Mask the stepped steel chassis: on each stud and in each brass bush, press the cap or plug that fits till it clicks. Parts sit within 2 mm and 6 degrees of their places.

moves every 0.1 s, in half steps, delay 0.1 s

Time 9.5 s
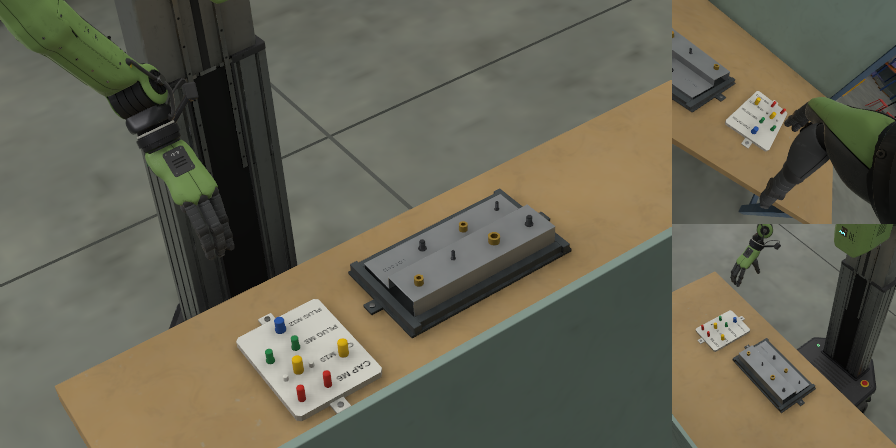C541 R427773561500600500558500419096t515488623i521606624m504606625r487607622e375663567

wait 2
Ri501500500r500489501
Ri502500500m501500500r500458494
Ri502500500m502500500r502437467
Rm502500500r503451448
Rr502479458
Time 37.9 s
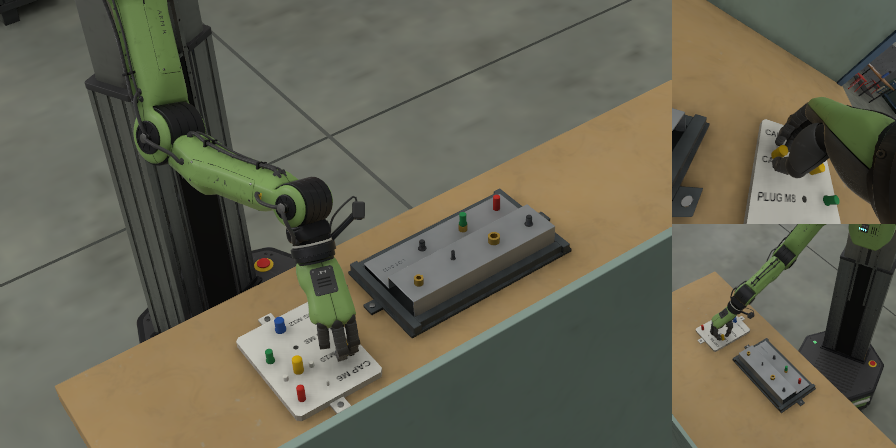C541 R475809531500600500524500403015t515531624i524562625m506561625r490540566e411760602

Rt500503500i500496500m500495500
Rt500499500i500495500m500500499
Rt500503499i500499500m500498499
Rt501510497i499497499m500495498r500500498
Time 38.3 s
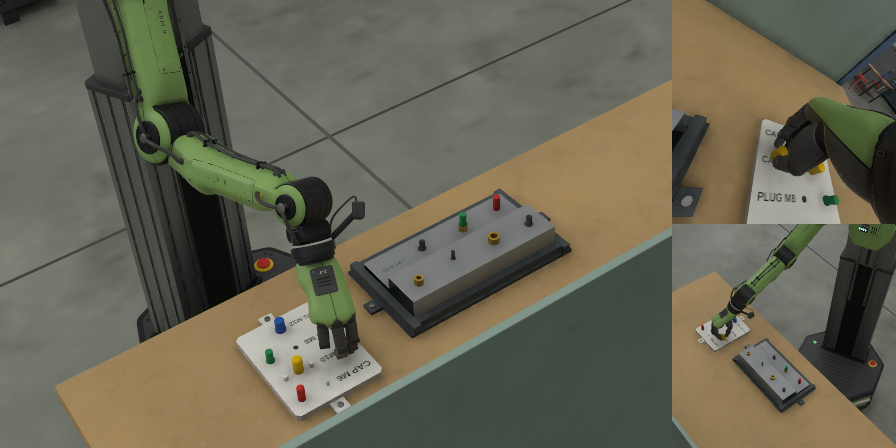C541 R475809531500600500524500403011t515532625i524558626m506557626r490540566e411760602

Rt501514496i499497498m499493498r500500497
R500498500i499495498r500500497
R500486500500502500500r500500497
R501470503500504500500i499494498m500494497r500500497
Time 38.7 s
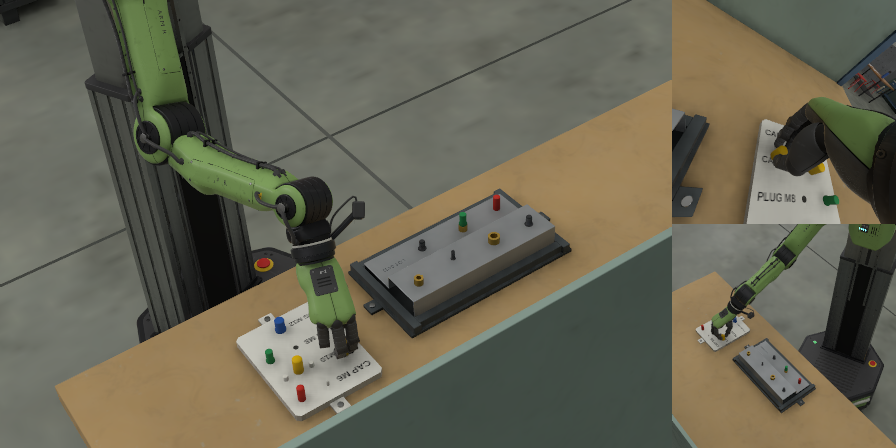C541 R475809531500600500524500403008t515534624i524558625m506556626r490540564e411760602

R505458507r500500497
R511452517
R524454537500492500500r500501497
R536462557500482500500
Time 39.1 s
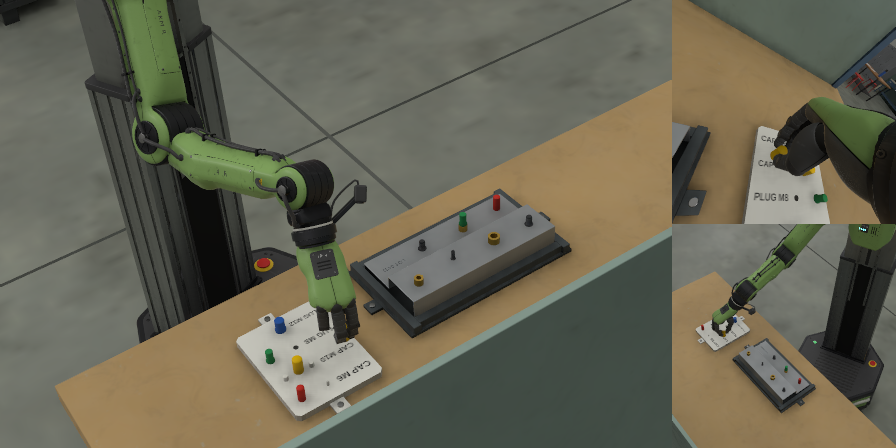C541 R476801533500600500523500403008t515534624i524558625m506556625r490540560e411759602

R546472571500474500500r500501498
R551482576502470501500t501514496i498493498m500493497r500501498
R552490579502468501500
R553494580500466500500t501515495i498492497r500501499
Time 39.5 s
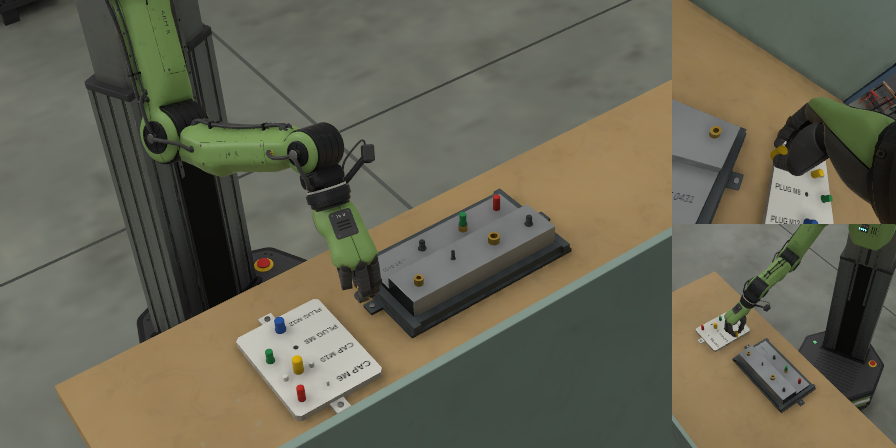C541 R485794547500600500539500408008t515535624i524558625m506556625r490542557e414763608

R552496577500466500500
R551498576500468500500
R551502576500468500500
R551504576500468500500
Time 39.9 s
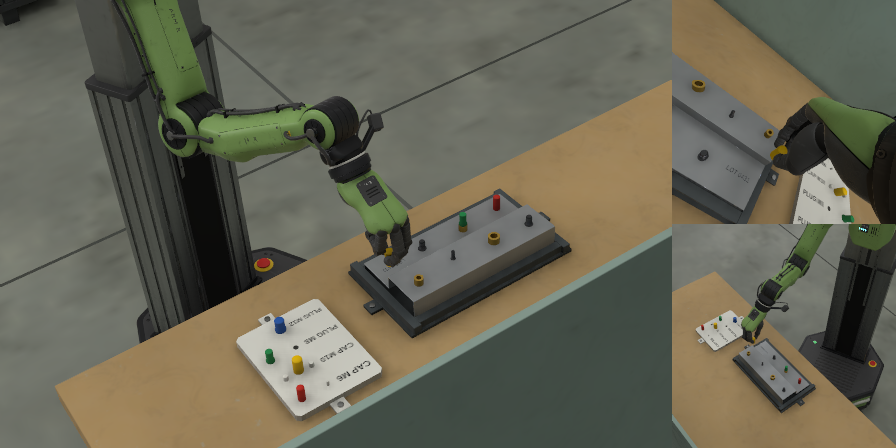C541 R496793563500600500561500421008t515535624i524558625m506556626r490543556e419767617

R547504570502472501500
R538506561502476501500
R531510545500482500500
R520514531501488498500
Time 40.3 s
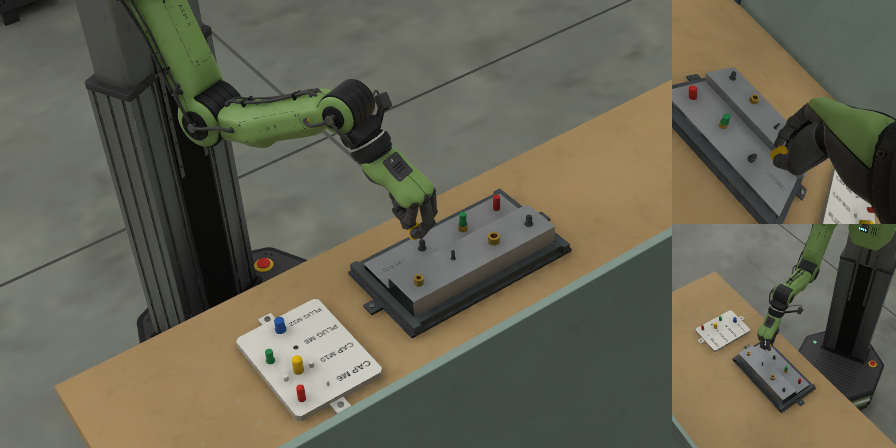C541 R505794578499600500577500436008t515535624i524558625m506556626r490543556e425768627

R510510516500494500500
hold
hold
R500510500
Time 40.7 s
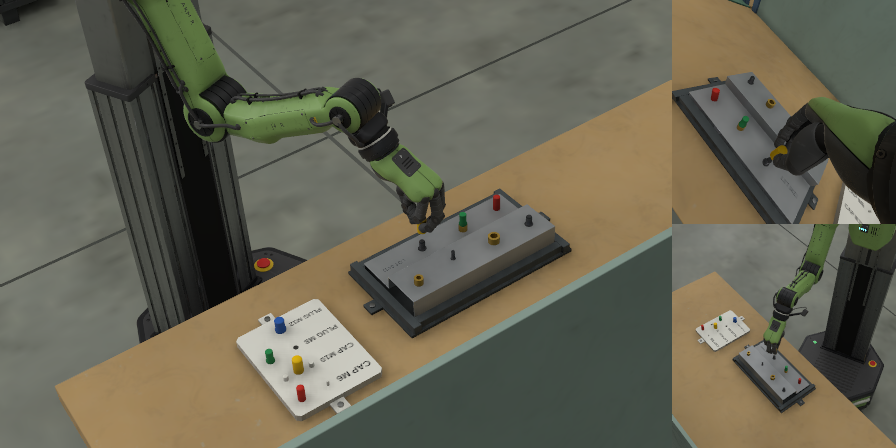C541 R508796582500600500581500441008t515535624i524558625m506556626r490543556e427769630

R498520499
R496522498
R498520499
R500518500
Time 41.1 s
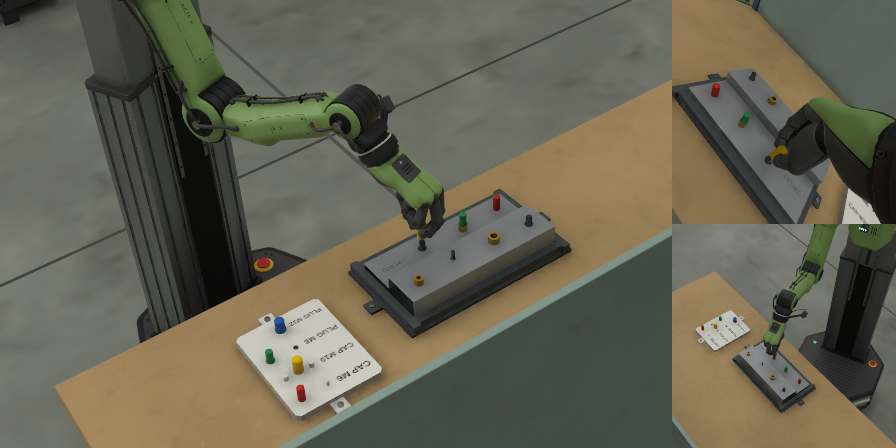C541 R507799582500600500581500441008t515535624i524558625m506556626r490543556e426769630

R500516500
R500510500
hold
hold
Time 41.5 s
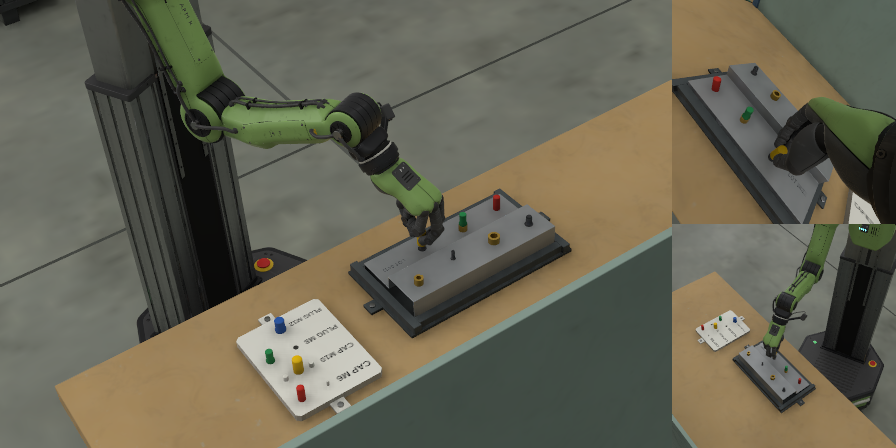C541 R507803582500600500581500441008t515535624i524558625m506556626r490543556e425770631

R499510502
R499518502
R501516503t500514495
R502512501
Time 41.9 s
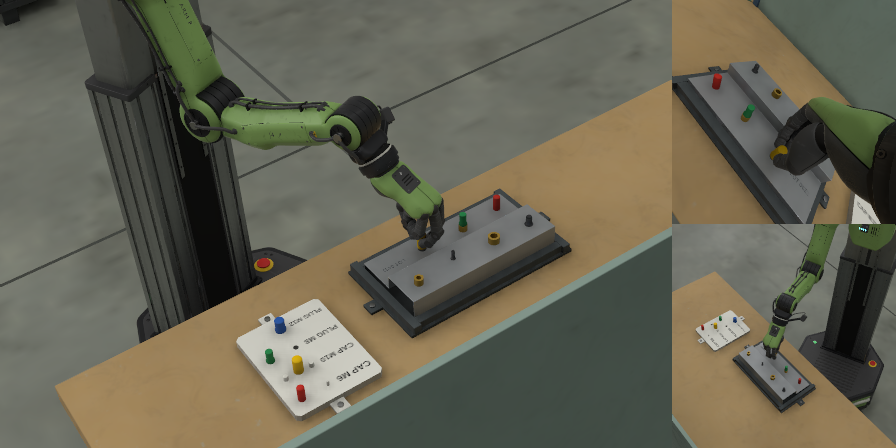C541 R507804582500600500581500441008t515535624i524558625m506556626r490543556e425770631

R499514502500500500500t501516494m499492496
R499516502
hold
hold
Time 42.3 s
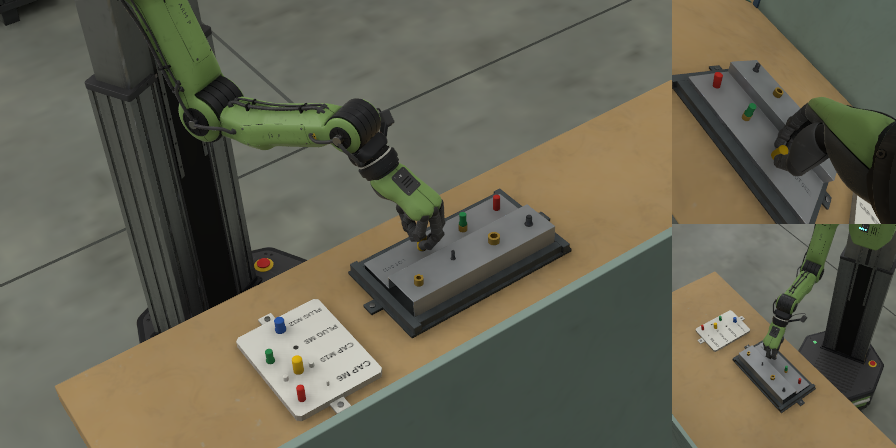C541 R508805582501600500581499441007t515535624i524558625m506556625r490543556e425770631

R499506502
R499500502
R500496500
R500492500
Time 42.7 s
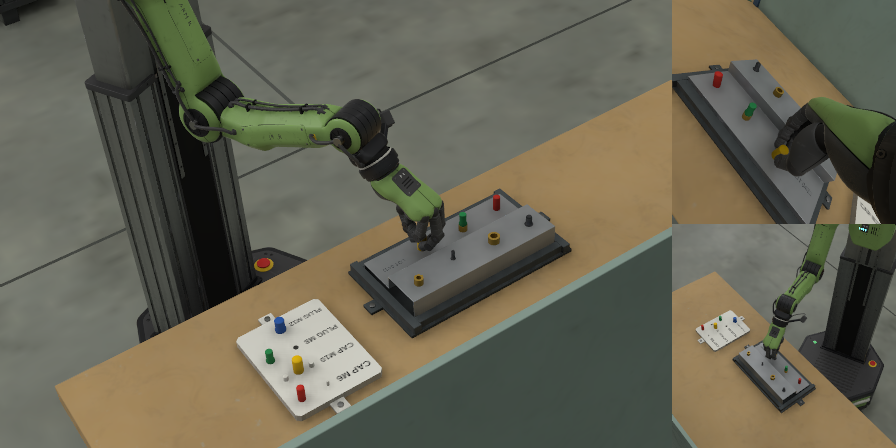C541 R508805582500600500581500441007t514535624i524558625m505556625r490543556e425770631

R499492502
hold
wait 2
R500496500t501508498i499495499m500496499
R500498500t499500500i500499500m500499500
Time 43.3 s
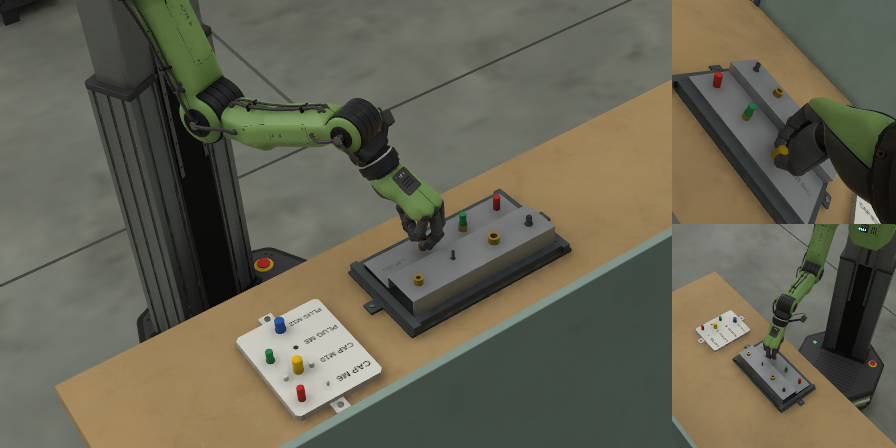C541 R507805582500600500581500441007t514535624i524558625m505556625r490543556e425770631

R500496500t500499500i500502500m500502500
R499494502t500498500i500503500m500503500
R499484502t500497499i500504499m500504499
R496474498500502500500t500493500i500507500m500509500r500499502
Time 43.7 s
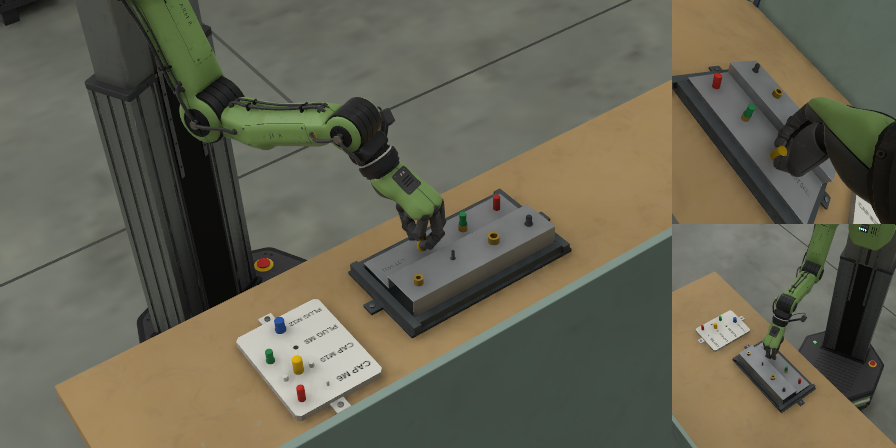C541 R508804582500600500581500441012t514533624i524560626m505558626r490543556e425770631

R483472480500510500500t501494500r500499505
R467476460500518500500m501506500r500499505
R452484446502526501500i500502500r500499506
R444492435502532501500r500499505
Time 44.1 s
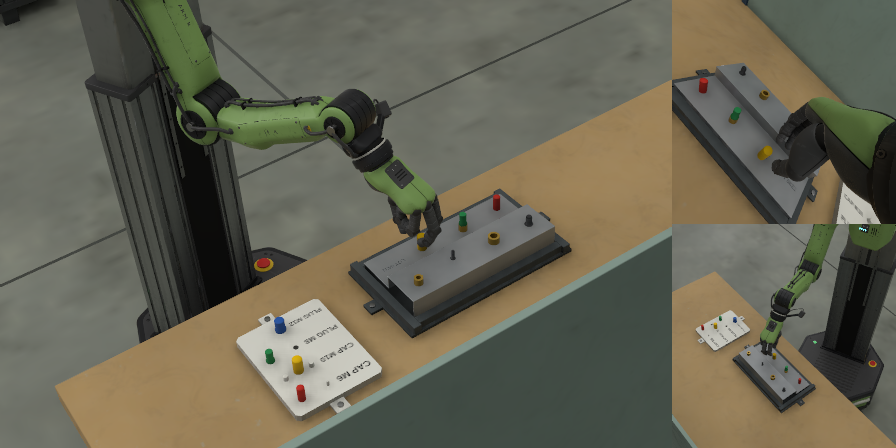C541 R505799579500600500578500437025t515527624i524566625m506566625r490542559e423769628

R441496431500534500500r500499504
R439500427500534500500
R439500427499534502500
R439500430499534502500
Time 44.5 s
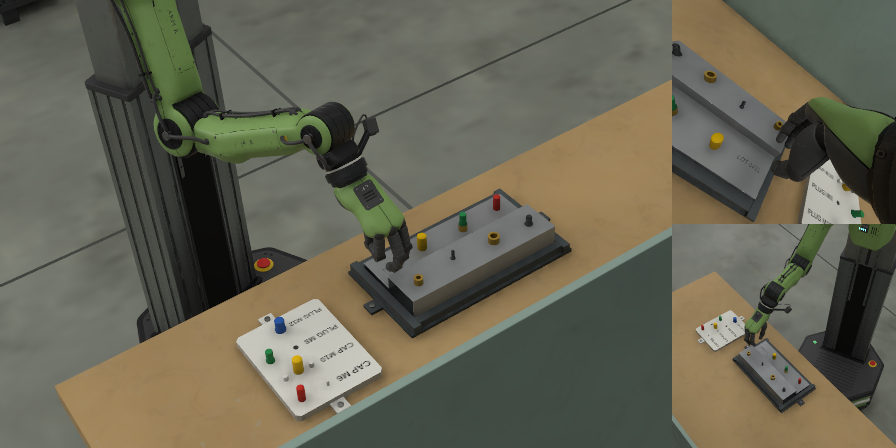C541 R493798565500600500560500420027t515526624i524568625m506568625r490540565e415768618

R441500431500534500500
R441502431500536500500
R441502431500534500500
R441502431499534502500
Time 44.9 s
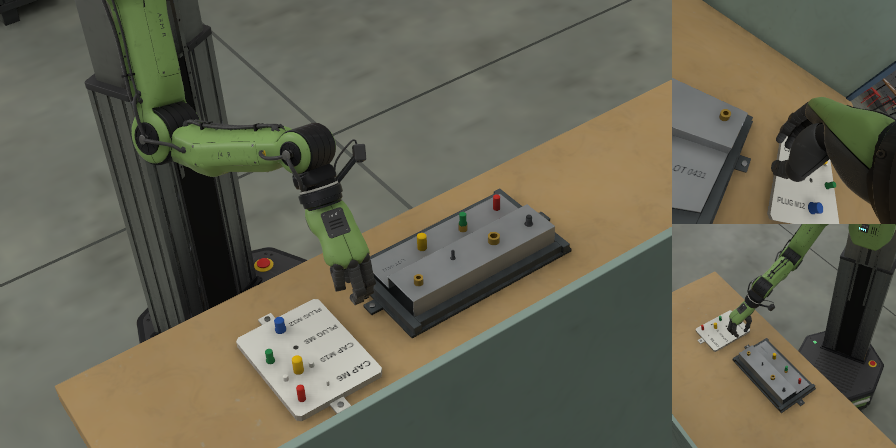C541 R479798548500600501534501406027t515526624i524568625m506568625r490540566e408764609

R442502434500534500500
R444504435500534500500
R446506440500532500500
R453506448500526500500
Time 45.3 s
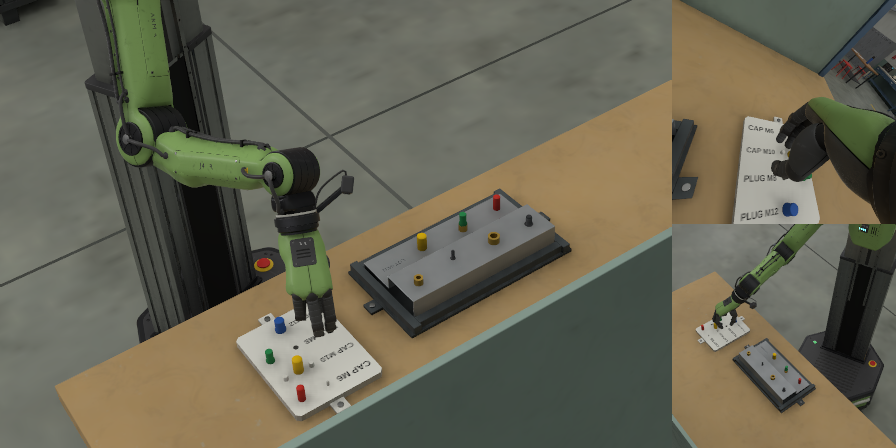C541 R467799533500600501509501400027t515526624i524568625m506568625r490540566e404760601

R463508458499518502500
R474510473500512500500
R487506486
hold
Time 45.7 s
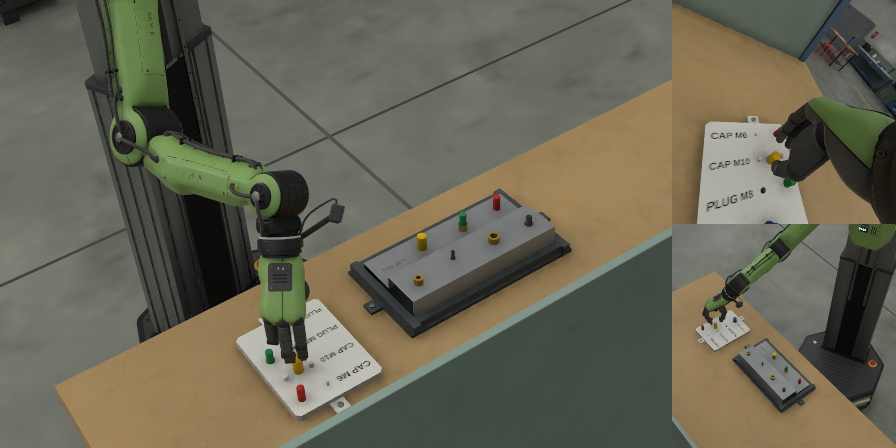C541 R459801524500600501493501400027t515526624i524568625m506568625r490540566e403756597

R497498501
hold
R500502500t500502500i500498500m500498500
R500512500500496500500t500504500
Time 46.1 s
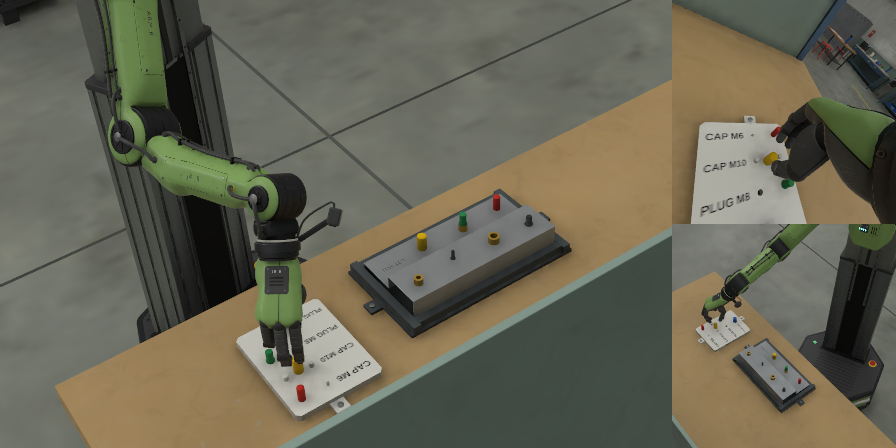C541 R458802524500600500493500400027t515526624i524568625m506568625r490540566e403756597

R499522502500494500500t500502500
R498528504500494500500t500504499i499497499m500498499
R499528502500494500500t500499500i500499500m500500501
R500522500500494500500m500501500
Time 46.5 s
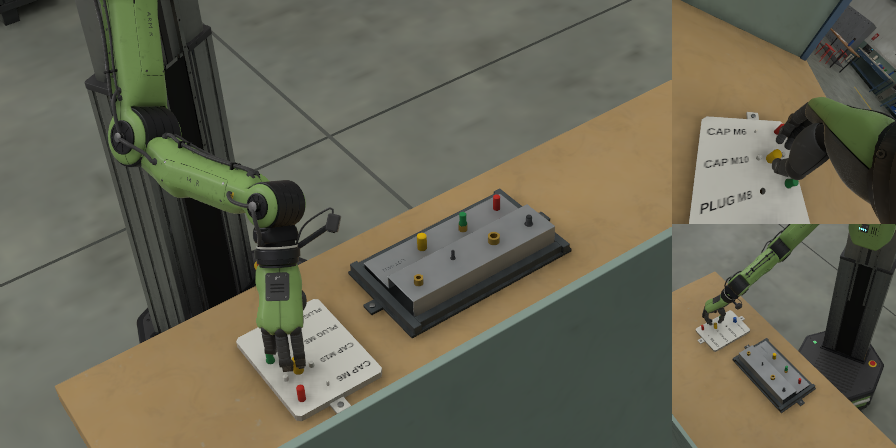C541 R458805524500600500495500400022t515529624i524566625m506566625r490540566e402757598

R500516500t500498501i500501500m500501500
Ri500501500
hold
hold
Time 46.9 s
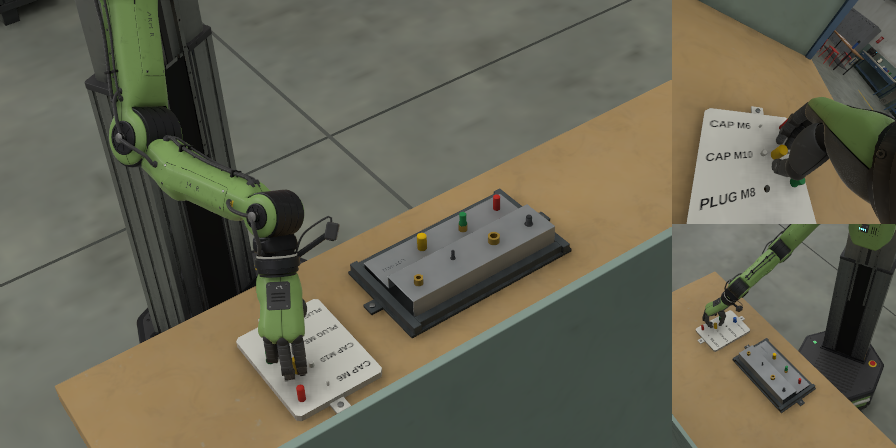C541 R458809524500600500499500400023t515528624i524565625m506566625r490540566e402758599

Rt500505500i500496500m500496500
hold
Rt500505500i500495500m500496500
Rt500504500i500495500m500496500
Rt500504500i500495500m500496500
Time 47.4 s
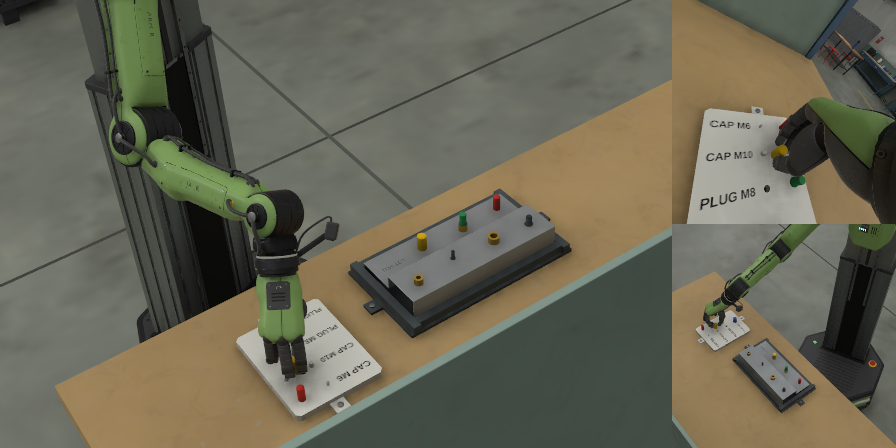C541 R458809524500600500499500400015t515533624i524562625m506562625r490540566e402758599

Rt500502500i500497500m500496500
Rt500499500i500501500m500495500
Rt500505498i499497499m500499499
Rt501512496i499494498m500497498r500500498
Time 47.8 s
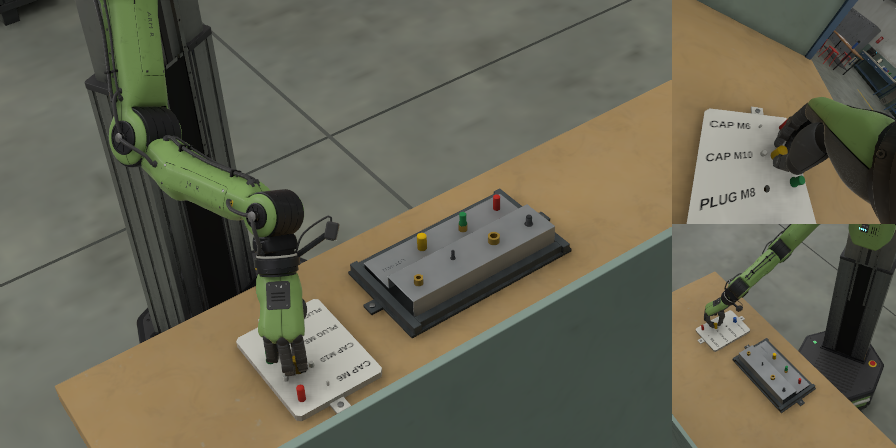C541 R458809524500600500499500400011t515533625i524559626m507558626r490540566e402758599

Rt501515496i499493498m499497498r500500497
R502492501m499495498r500500497
R502478501500504500500t502512497r500500497
R508468506500502500500i498492498r500500497
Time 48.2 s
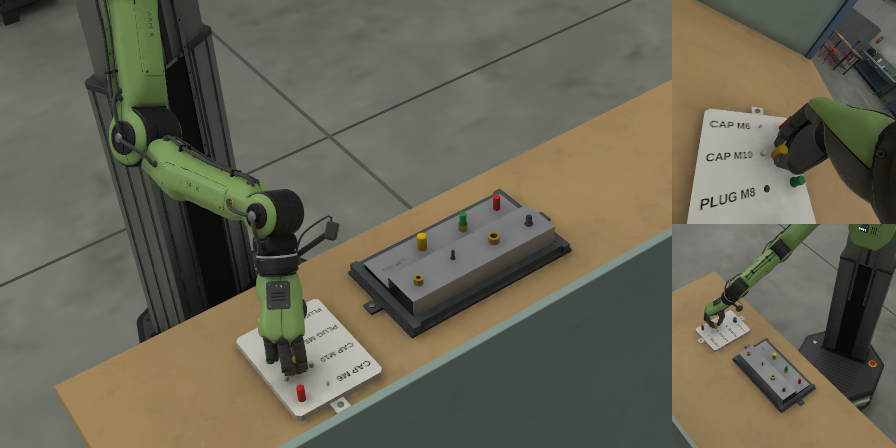C541 R458809524500600500499500400008t515536624i524559626m506558625r490540563e402758598

R523464516500496500500i498492497r500500497
R540466527500486500500
R558472537500476500500r500501497
R569478545500468500500
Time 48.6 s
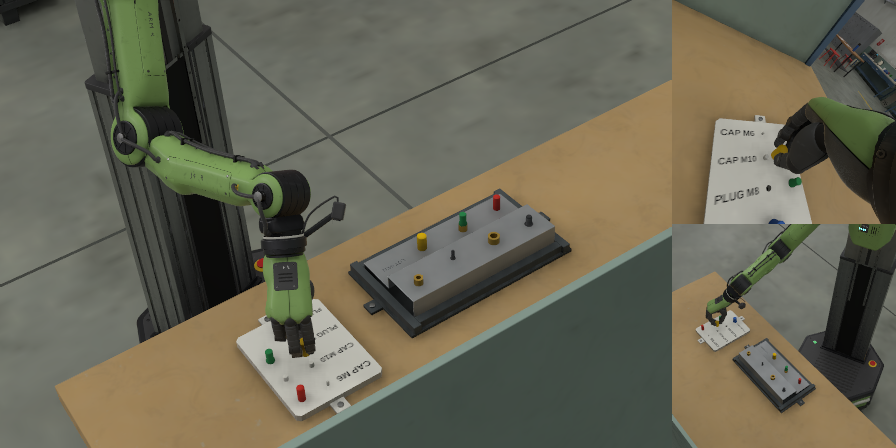C541 R463801527500600500502500400008t515536624i524559626m506558625r490540559e404758599

R575482550500466500500
R579484552500466500500t502512496r500501499
R581484553500466500500i498491497
R581484553500466500500t502513495r500501499
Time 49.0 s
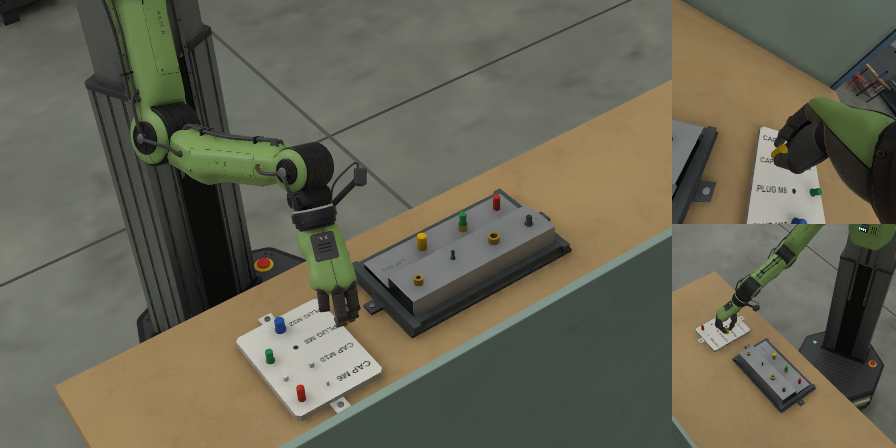C541 R478797537500600500527500404008t515536624i524559625m506558625r490542557e411760603

R584484555500464500500r500501499
R585486558500464500500m500495498
R585488558501466498500
R586488556501468498500t502514495
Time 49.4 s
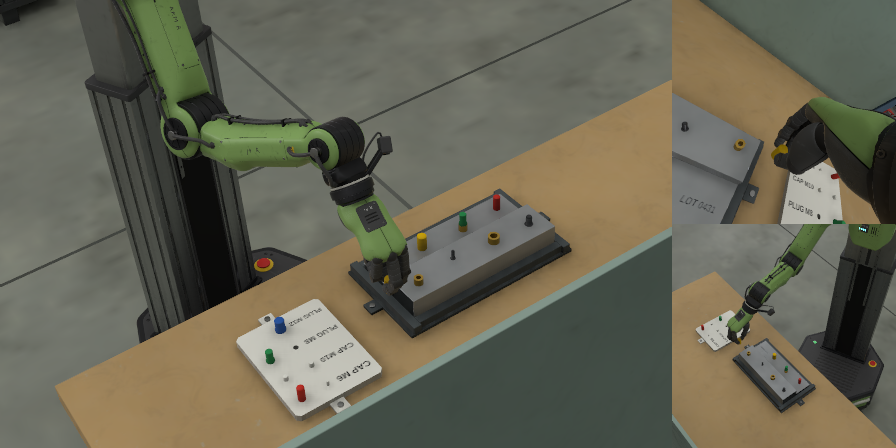C541 R493794548499600500548500412007t515536624i524559626m506558625r490543556e423762609

R588488557500468500500
R585488558500468500500
R587490559500468500500
R587490559500470500500
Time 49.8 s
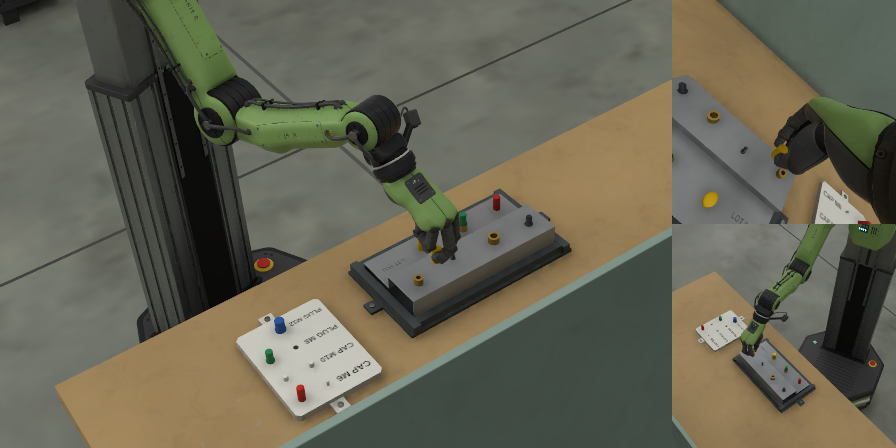C541 R512791560500600500569500427007t515536624i524559626m506558625r490543556e436760615

R585492558500472500500
R585492558501472498500i498489496m500494497
R585494558501472498500t502515495
R580496555500476500500
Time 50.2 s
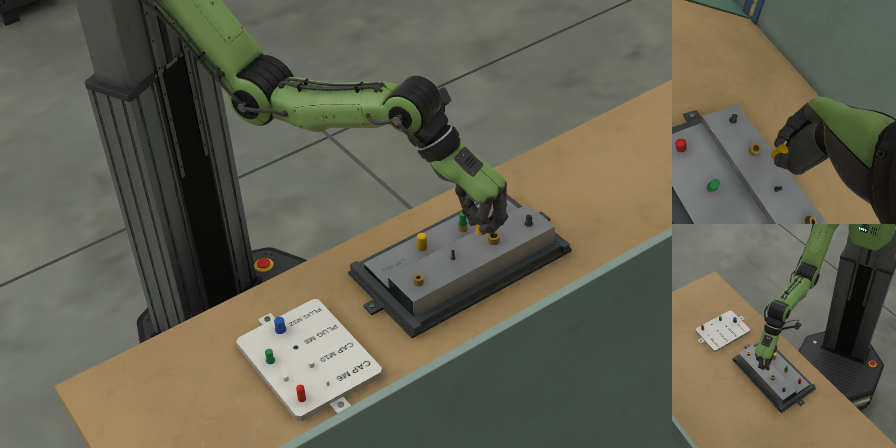C541 R530789572499600500583501445007t515536624i524559626m506558625r490543556e449754621

R572498549500480500500
R558502539499484497500
R539506529499490497500
R522508518500494500500
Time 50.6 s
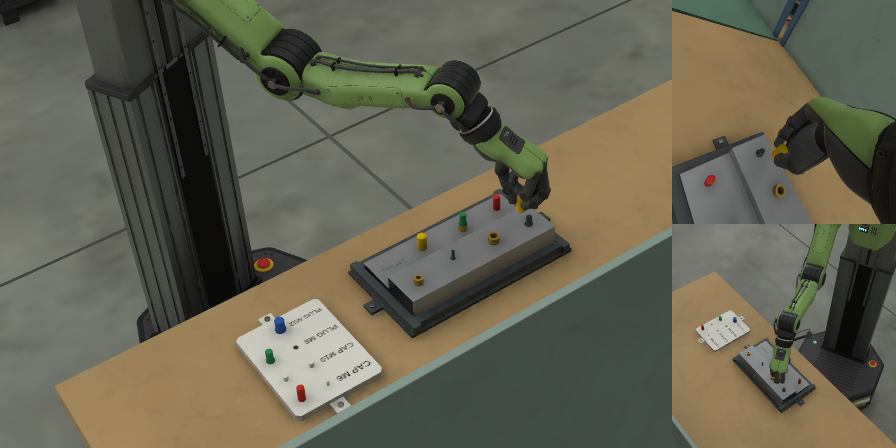C541 R548789584500600500592500461007t515536624i524559625m506557625r490543556e460745624

hold
hold
hold
R498510499
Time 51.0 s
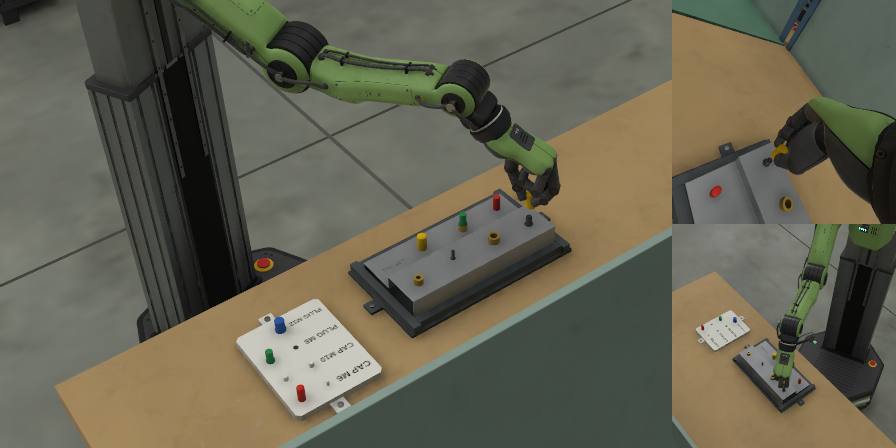C541 R551790586500600500593500464007t515536624i524559625m506557625r490543556e462743624

R498520499
R498524499
R498520499
R498518499501502498500
